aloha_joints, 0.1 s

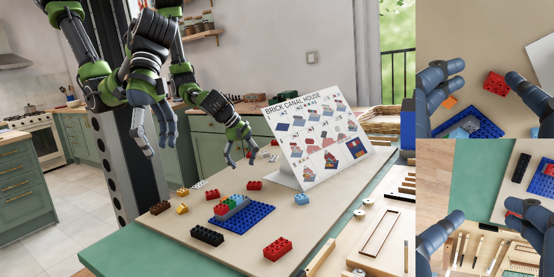R joints 4 21 96 -37 -97 -124, 600 -320 316, 0 0 -100, -33 94 0, 45, tips 0 -32 145, 12 30 146, -12 31 146. L joints -26 -5 92 -37 -74 -105, 440 117 95, -2 -1 -100, 74 68 -2, 46, tips 0 32 145, 12 -30 147, -12 -31 147. Torso joints 813. Base. Camera 1103 -653 467, -70 66 -25, 71 69 -17
[-0.450, -0.087, 1.599, -0.654, -1.296, -1.836, 0.36, 0.000, 0.032, 0.145, 0.012, -0.030, 0.147, -0.012, -0.031, 0.147, 0.063, 0.373, 1.668, -0.640, -1.689, -2.168, 0.36, 0.000, -0.032, 0.145, 0.012, 0.030, 0.146, -0.012, 0.031, 0.146, 0.813, 0.000, 0.000, 0.000]

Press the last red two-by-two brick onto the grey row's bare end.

[-0.353, -0.176, 1.677, -0.687, -1.393, -1.698, 0.37, 0.000, 0.032, 0.145, 0.012, -0.031, 0.147, -0.012, -0.031, 0.147, 0.063, 0.373, 1.667, -0.640, -1.688, -2.167, 0.36, 0.000, -0.032, 0.145, 0.012, 0.030, 0.146, -0.012, 0.031, 0.146, 0.813, 0.000, 0.000, 0.000]
